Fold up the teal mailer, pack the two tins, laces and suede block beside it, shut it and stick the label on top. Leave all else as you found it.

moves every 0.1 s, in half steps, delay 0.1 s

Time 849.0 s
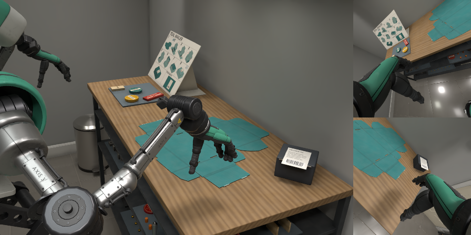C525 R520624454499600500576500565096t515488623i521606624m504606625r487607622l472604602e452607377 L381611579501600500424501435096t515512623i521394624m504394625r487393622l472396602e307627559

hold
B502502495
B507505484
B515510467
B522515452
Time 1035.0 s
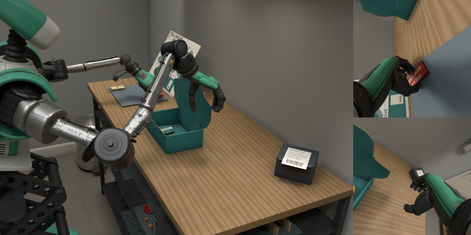C525 R521608509500600500597500525053t515513624i521580625m504580625r487581622l472583609e459611448 L471659669537587534432500573038t515479624i521425625m504427625r488430622l473429609e362619640

Lt500501500i500504500m500499500r500505500l500505500
Lt500496499i500501500m499500500r500499500l500497500
L500492500t501490498i500502499m500501499r500497500e501490504
L500466500t501485497i500504499m500503499
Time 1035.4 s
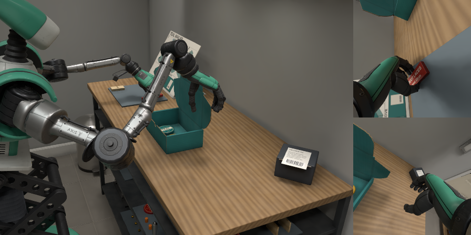C525 R521608509500600500597500525053t515513624i521580625m504580625r487581622l472583609e459611448 L471659669537587534432500573037t515479624i521427625m504428625r488435622l472434609e362619640

L502436496t501488498i500506499
L504420478t500494499l500501500
L505422453500496500500r500501500l500501500
L510438421500492500500
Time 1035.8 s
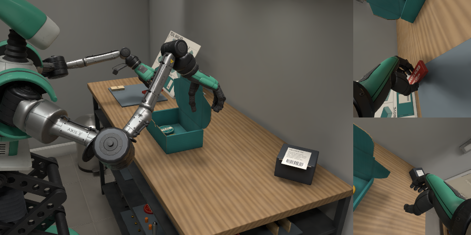C525 R521608509500600500597500525053t515513624i521580625m504580625r487581622l472583609e459611448 L472649667537586534432500573034t515476624i521425625m504428625r487432622l472430609e362615641

L512454396500490500500
L509464378498488501500
L500468372498488501500
L490468371500486500500t501491498e498492504
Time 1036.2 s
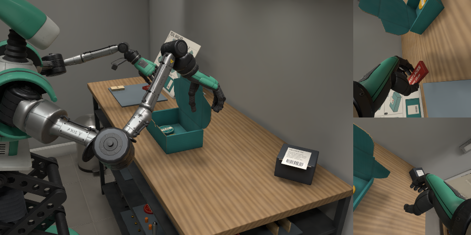C525 R521608509500600500597500525053t515513624i521580625m504580625r487581622l472583609e459611448 L473638648534587537427500568034t515476624i521426625m504429625r488433622l472431609e360613642

L482466373500486500500t501490498m500503500
L471466375498486501500t501489498i500507499
L467468375498486501500
L472470376497486499500t501489498i500509499m500504499
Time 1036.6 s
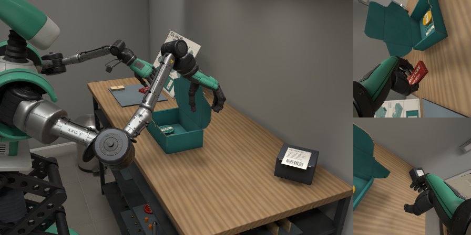C525 R521608509500600500597500525053t515513624i521580625m504580625r487581622l472583609e459611448 L468631618529586541420499560034t515476624i521426625m504429625r488433622l472431609e361612642

L483474374497488499500l500501500
L493480372498488501500
L498482371501488502500
L495484371501488502500
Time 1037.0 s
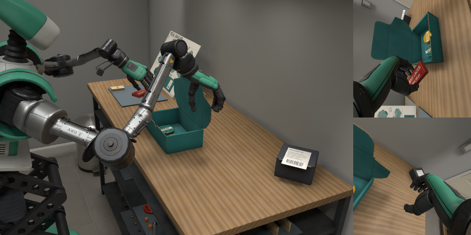C525 R521608509500600500597500525053t515513624i521580625m504580625r487581622l472583609e459611448 L465626596527587542415500553033t515476624i521426626m504429625r488433622l472431609e372614639

L494488381500484500500
L511496406500474500500e590492437
L540508437498462501500e584488431
L573522472498450501500
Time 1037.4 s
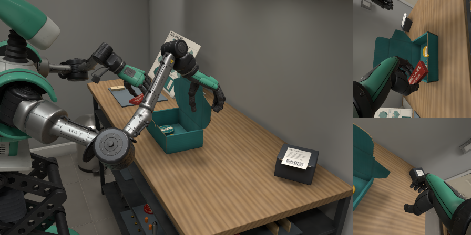C525 R521608509500600500597500525053t515513624i521580625m504580625r487581622l472583609e459611448 L465624572521586546409500542033t515476624i521426626m504429625r488433622l472431609e392614627

L595534494500440500500t502490498i499507499
L601538499500434500500t502489498e572476413
L598538495500432500500t502488498i499508499e568464404
L586536488502436499500e559466395
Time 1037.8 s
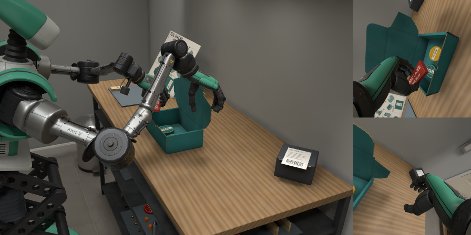C525 R521608509500600500597500525053t515513624i521580625m504580625r487581622l472583609e459611448 L482630568500587550400499502033t516476624i521426626m504429625r488433622l472431609e408611611

L575532483502440499500t501489498i500509498e549462387
L548522489501460497500e531470421
hold
L502502503499498498500t500490498i500507499
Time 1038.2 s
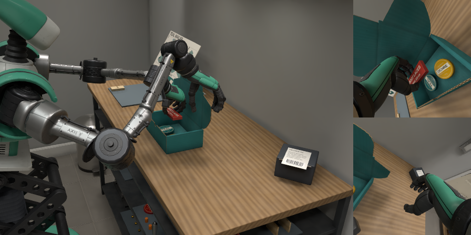C525 R521608509500600500597500525053t515513624i521580625m504580625r487581622l472583609e459611448 L496636565480586546408500461033t516476624i521426625m504429625r488433622l472431609e418603589

Lt500493498i500506499m500503499
hold
L502502499
L500542500t500492499e499500506
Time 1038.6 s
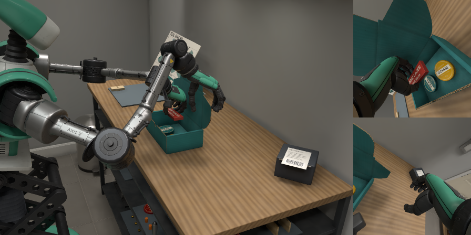C525 R521608509500600500597500525053t515513624i521580625m504580625r487581622l472583609e459611448 L496636566480587546408500461034t515477624i521426625m504430625r488433622l472431609e418603589

L499590503e497508509
L499604506e496522505
L499584503t501489498i499507499e496528498
L500548500t501488497
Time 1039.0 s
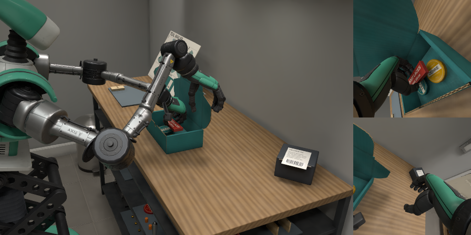C525 R521608509500600500597500525053t515513624i521580625m504580625r487581622l472583609e459611448 L497653566480586546408500461034t515477624i521426625m504430625r488433622l472431609e417607590

Lt501489498
Lt501488498
Lt501488497i500507498
Lt501489498i500506499
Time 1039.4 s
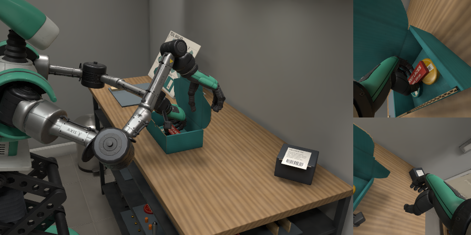C525 R521607509500600500597500525053t515513624i521580625m504580625r487581622l472583609e459611448 L497656566481586546408501461034t515477624i520427625m503430625r488433622l472431609e417608590

Lt500495499i500503500m500501500
Lt500501500i500499500m500499500
Li500499500m500498500r500499500l500499500
Lt500502500i500498500m500498500r500497500l500497500
Lt500502500i500498500m500497501r500496500l500496500
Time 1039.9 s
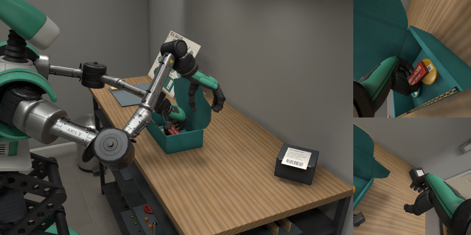C525 R521608509500600500597500525053t515513624i521580625m504580625r487581622l472583609e459611448 L497656566481587546408501461036t515478624i520425625m503429624r488433622l472431609e417608590

Lt500505500i500496500m500494501r500494500l500494500
Lt500510500i500491500m501488501r500487500l500487500
Lt500514500i500486500m501483501r500484500l500482499
Lt500513500i500488500r500484500l500484499
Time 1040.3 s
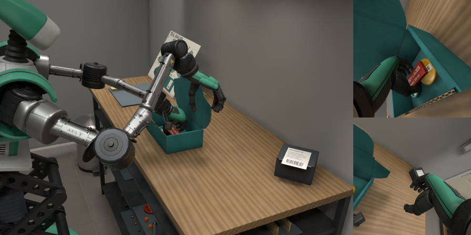C525 R521608509500600500597500525053t515513624i521580625m504580625r487581622l472583609e459611448 L497657566480587546408500461047t515483625i520421625m503422625r487425622l472423609e417608590

Li501494500m501493500
hold
hold
hold
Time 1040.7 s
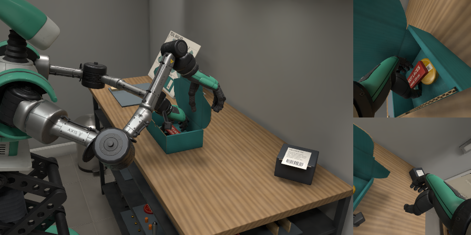C525 R521608509500600500597500525053t515513624i521580625m504580625r487581622l472583609e459611448 L497657566480587546408500461072t515496624i521409626m504409625r487409622l472408608e417608590

hold
L499498498
L500496500
L500474500
L500444500e504468507
L499416498e506444508
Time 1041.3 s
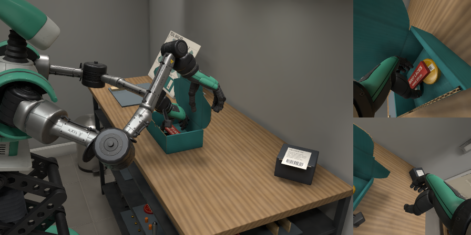C525 R521608509500600500597500525053t515513624i521580625m504580625r487581622l472583609e459611448 L497653566480587546408500461072t515496624i521409626m504409625r487409622l472408608e417607590

L498402501500502500500e505432511
L472426526497508499500e485444561
L437470560493514497500e458476617
L409498583491518497500e431500648
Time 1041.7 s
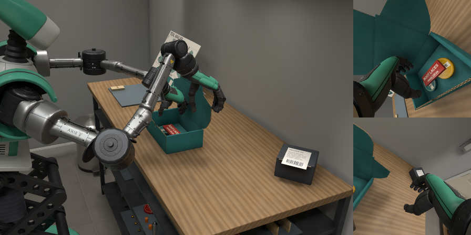C525 R521608509500600501597500525053t515513624i521580625m504580625r487581622l472583609e459611448 L493638569483587546406500465072t515496624i521409626m504409625r487409622l472408608e417596595

L396506582491522497500e412510641
L393504574490520499500e402510624
L394502569490514499500e396508606
L412502576489500498500e400508584
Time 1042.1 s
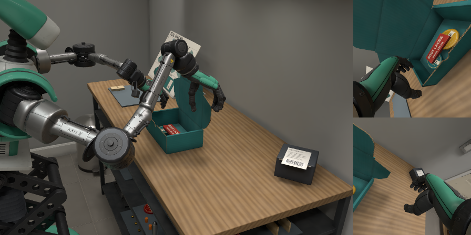C525 R521608509500600500597500525053t515513624i521580625m504580625r487581622l472583609e459611448 L470638587492591541402500479072t515496624i521409626m504409625r487409622l472408608e395596629

L439500592489482498500e410506563
L466498610486464497500e428502544
L482496623486450497500e442500532
L489494630487444495500e451500524
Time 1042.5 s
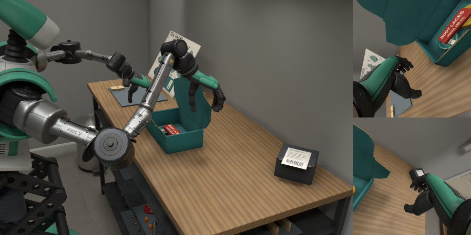C525 R521608509500600500597500525053t515513624i521580625m504580625r487581622l472583609e459611448 L461638605488594531407501463072t515496624i521409626m504409625r487409622l472408608e382597638

L486492630488444493500e453498520
L476494629490446492500e453498517
L471496628492446491500e455500516
L465494627493446490500e454498514
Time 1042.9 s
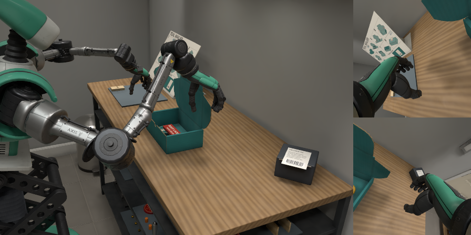C525 R521608509500600500597500525053t515513624i521580625m504580625r487581622l472583609e459611448 L458637631483597517428500430072t515496624i521409626m504409625r487409622l472408608e371597642

L461496625493446490500e457498512
L457494623495444489500e462498509
L453498621496444491500e468500507
L448500620498444489500e470500506
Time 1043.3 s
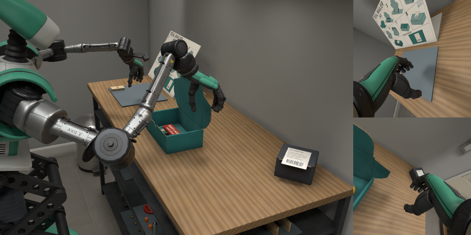C525 R521608509500600500597500525053t515513624i521580625m504580625r487581622l472583609e459611448 L449636660487599504466500406072t515496624i521409626m504409625r487409622l472408608e361596645

L444502617499442488500e475498505
L439500613501442490500
L434500610501444490500
L430504603503446491500
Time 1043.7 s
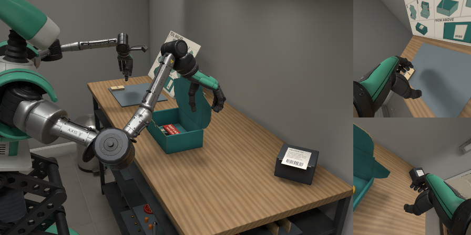C525 R521608509500600500597500525053t515513624i521580625m504580625r487581622l472583609e459611448 L437637683494600499506499400072t515496624i521409626m504409625r487409622l472408608e356596646

L429510596503450491500
L442534575503460493500
L459560554502472496500
L480554528503484498500
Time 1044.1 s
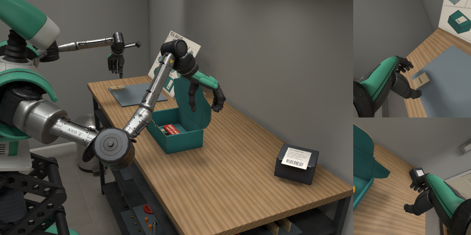C525 R521608509500600500597500525053t515513624i521580625m504580625r487581622l472583609e459611448 L426642699499600499534499406072t515496624i521409626m504409625r487409622l472408608e353597646

L492526510502494499500
hold
hold
hold
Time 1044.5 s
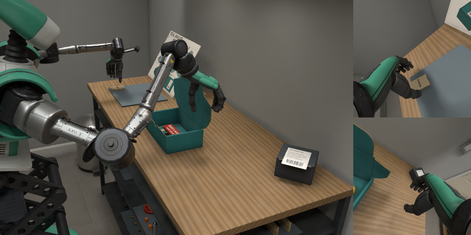C525 R521608509500600500597500525053t515513624i521580625m504580625r487581622l472583609e459611448 L424647701500600500538500407072t515496624i521409626m504409625r487409622l472408608e353599646

hold
L503526493500502500500t500497500i500503500m500504500r500504500l500507501
L505552487500504500500t500495500i500504500m500505500r500505500l500508501e497506499
L504562488500504500500i500504500m500505500l500507501
L503550493t500496500i500504500m500505500r500505500l500505500
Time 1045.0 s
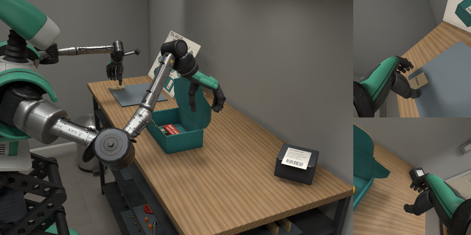C525 R521608509500600500597500525053t515513624i521580625m504580625r487581622l472583609e459611448 L424653700500600500536500407067t515494624i521412626m504412625r487412622l472414609e353600646

L501532497500502500500t500496500i500504500m500505500r500505500l500505500
Lt500496500i500504500m500505500r500505500l500504500
Lt500496500i500505500m500505500r500505500l500505500
Lt500496500i500505500m500505500r500505500l500505500
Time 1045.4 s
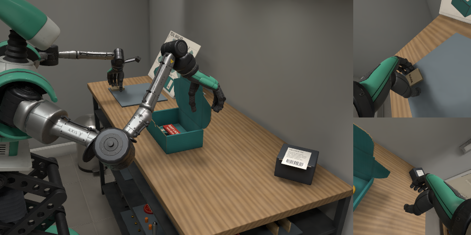C525 R521608509500600500597500525053t515513624i521580625m504580625r487581622l472583609e459611448 L425660699500600500535500406057t515489624i521417626m504418625r487418622l472420609e353602646

Lt500496500i500505500m500505500r500505500l500505500
Lt500496500i500505500m499505500r500505500l500505500
Lt500496500i500505500m499505500r500505500l500505500
Lt500496500i500505500m500505500r500505500l500505500
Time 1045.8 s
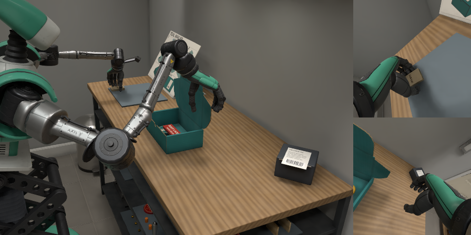C525 R521608509500600500597500525053t515513624i521580625m504580625r487581622l472583609e459611448 L425660699500600500535500406045t515484624i521424626m504425625r488425622l472427609e353602646

Lt500495500i500506500m500505500r500505500l500505500
Lt500495500i500506500m500505500r500505500l500505500
Lt500500499i500506500m500501500r500505500l501506500
Lt500496499i500502499m500501499r500505500l501501500
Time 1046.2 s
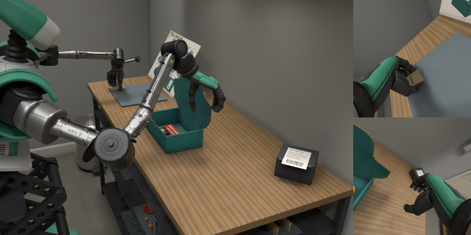C525 R521608509500600500597500525053t515513624i521580625m504580625r487581622l472583609e459611448 L425660699500600500535500406037t515482625i521429626m504429626r487430622l472432609e353602646

Lt500490498i500503499m500501499r500501500
Lt501484498i500504499m500503499r500502499
Lt501484498i499506499
L500486500m500504499
